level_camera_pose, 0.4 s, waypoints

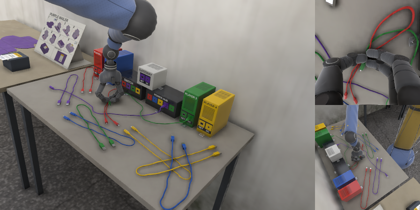R -177 668 1167, 0 100 0, 89 0 45, 0, tips 0 -12 159, 15 6 160, -15 6 160. Base. Camera 673, 5 50 87, 99 -11 0
R456667542500600500589500545000t500500500i500500500m500500500 B500500500

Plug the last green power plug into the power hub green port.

R456665542500600500589500545000t500504498i500499499m500498499
